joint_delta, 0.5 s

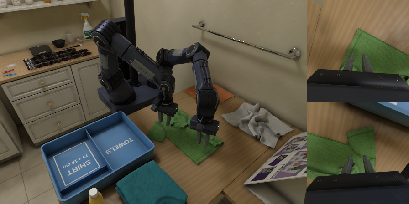R joints -14 30 5 106 -27 54 104, 427 -115 63, 0 0 -100, -92 -38 1, 29. L joints -19 70 22 44 -42 75 -27, 629 -61 60, 13 -3 -99, -92 -38 -11, 22. Torso joints 450. Base. Camera 964 -587 733, -63 48 -61, 60 80 0

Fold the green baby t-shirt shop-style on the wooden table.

R571481537513476502257500 L470515472479515481724500 B500500500
